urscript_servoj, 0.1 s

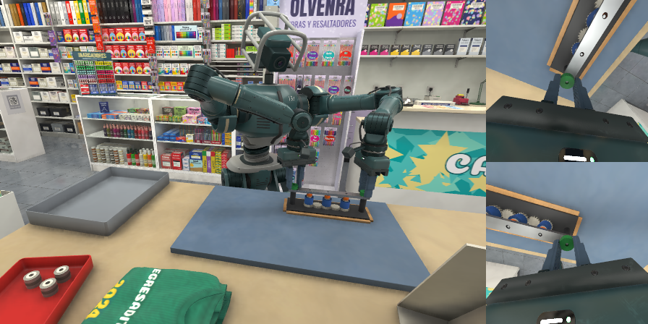R joints 116 24 -117 109 -71 69 79, 402 -71 102, 0 0 -100, -6 -100 0, 24. L joints 102 26 -105 84 -78 82 -52, 517 112 102, 1 0 -100, -95 30 0, 25. Torso joints 366. Base. Camera 1043 -482 454, -88 32 -35, 34 94 1
servoj([2.0306, 0.4258, -2.0369, 1.9041, -1.2366, 1.2019, 1.3780]) # right
rq_move(199) # right
servoj([1.7838, 0.4489, -1.8268, 1.4627, -1.3681, 1.4339, -0.9030]) # left
rq_move(196) # left
set_torso([0.366])
set_base([0.000, 0.000, 0.0000])

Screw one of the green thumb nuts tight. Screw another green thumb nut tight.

servoj([2.0847, 0.3949, -2.1006, 1.9035, -1.1938, 1.1522, 1.8589]) # right
rq_move(255) # right
servoj([1.7674, 0.4446, -1.8020, 1.4483, -1.3767, 1.4588, -1.3953]) # left
rq_move(255) # left
set_torso([0.365])
